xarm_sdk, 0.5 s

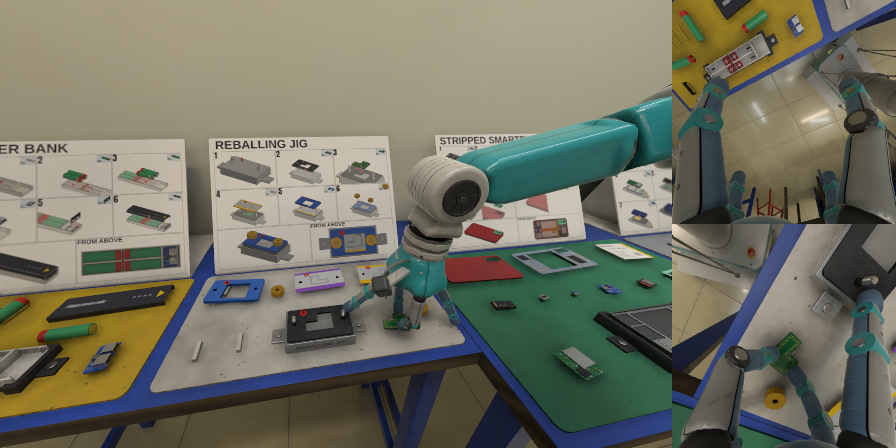R 338 -254 21, 5 10 -99, 86 -50 0, 17, tips 0 -15 123, 86 0 117, 0 15 123, -86 0 116. L 404 273 270, 0 0 -100, 0 -100 0, 126, tips 0 73 123, 73 0 123, 0 -73 123, -73 0 123. Base. Camera 157 -42 314, 79 -41 -45, -46 -89 0
right.set_servo_cartesian([338.2, -254.2, 21.4, -179.8, -6.4, 59.8])
right.set_gripper_position(113)
right.move_thumb(0.0, -15.4, 122.9)
right.move_index(86.1, 0.0, 116.8)
right.move_middle(0.0, 14.7, 122.9)
right.move_ring(-86.5, 0.0, 116.4)
left.set_servo_cartesian([404.2, 273.3, 269.6, 180.0, 0.1, 0.0])
left.set_gripper_position(850)
left.move_thumb(0.0, 72.7, 123.1)
left.move_index(72.8, 0.0, 123.1)
left.move_middle(0.0, -72.8, 123.1)
left.move_ring(-72.8, 0.0, 123.1)
base.move(0.0, 0.0, 0.0)

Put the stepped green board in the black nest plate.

right.set_servo_cartesian([340.7, -247.7, 53.3, -179.7, -6.5, 61.1])
right.set_gripper_position(13)
right.move_thumb(0.0, -7.2, 119.0)
right.move_index(85.4, 0.0, 117.3)
right.move_middle(0.0, 2.3, 116.5)
right.move_ring(-79.8, 0.0, 120.6)
left.set_servo_cartesian([404.6, 273.3, 269.6, 180.0, 0.1, 0.0])
base.move(-0.1, 0.0, 0.0)
